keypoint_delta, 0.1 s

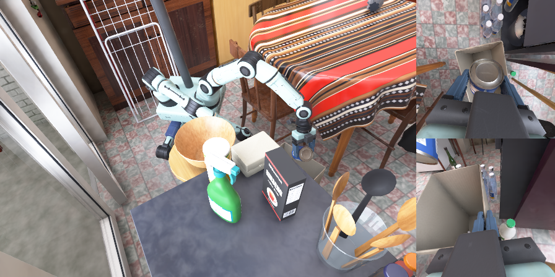R 197 1088 773, 56 53 -64, -76 0 -66, 8. L 343 940 741, 8 97 -25, -95 0 -32, 71. Camera 1479, -9 73 68, 99 12 0

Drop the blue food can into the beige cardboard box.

R500500500494500496506500506 L501524498510500504490500501
